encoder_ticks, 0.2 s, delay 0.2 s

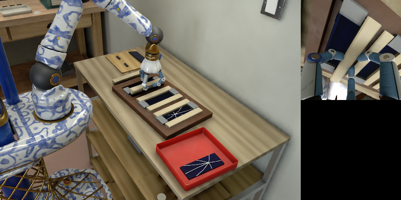R joints -21 31 -41 108 27 54 55, 478 -79 890, -5 4 -100, 2 -100 -4, 32, tips 0 -26 134, 20 13 132, -19 13 132. Torso joints 487. Base. Camera -147 -930 1592, 48 64 -59, 81 -58 3
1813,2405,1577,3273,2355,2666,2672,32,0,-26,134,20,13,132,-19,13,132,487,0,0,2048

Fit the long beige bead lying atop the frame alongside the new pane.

1837,2430,1593,3255,2371,2681,2659,17,0,-17,129,17,6,130,-17,6,130,487,0,0,2048
